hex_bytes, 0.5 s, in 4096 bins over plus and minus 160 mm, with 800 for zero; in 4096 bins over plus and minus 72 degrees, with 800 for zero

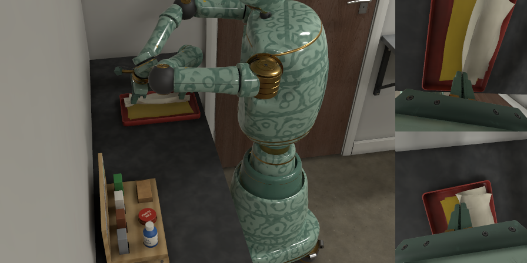R -242 1142 1619, -29 94 19, -18 -25 95, 2. L -60 1142 1651, -17 96 21, -18 -24 95, 2. Base. Camera 2047, 0 63 78, 100 0 0

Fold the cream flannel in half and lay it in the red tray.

7CD5B68CB7608057DCF8D7D25BB8E27687F67EBF8C800800800
